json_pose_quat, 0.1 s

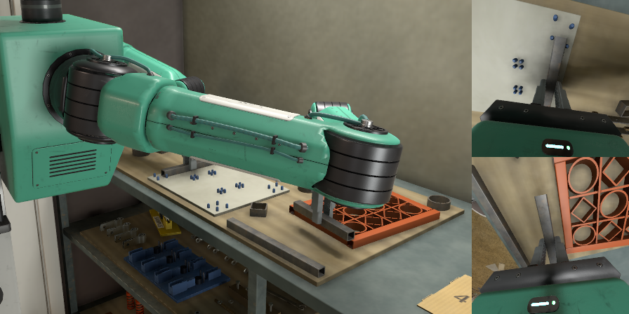R 517 -277 931, -1 1 -100, 100 0 -1, 19. L 469 233 898, 1 0 -100, -13 99 0, 19. Base. Camera -190 -1064 1422, 50 80 -33, 85 -53 1
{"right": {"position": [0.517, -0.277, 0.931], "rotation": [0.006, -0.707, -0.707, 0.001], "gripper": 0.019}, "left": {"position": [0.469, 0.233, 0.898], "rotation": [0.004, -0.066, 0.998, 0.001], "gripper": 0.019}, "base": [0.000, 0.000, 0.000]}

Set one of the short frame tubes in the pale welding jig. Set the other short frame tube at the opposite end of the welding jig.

{"right": {"position": [0.517, -0.272, 0.935], "rotation": [0.007, -0.719, -0.695, 0.001], "gripper": 0.000}, "left": {"position": [0.469, 0.232, 0.897], "rotation": [0.004, -0.065, 0.998, 0.000], "gripper": 0.036}}
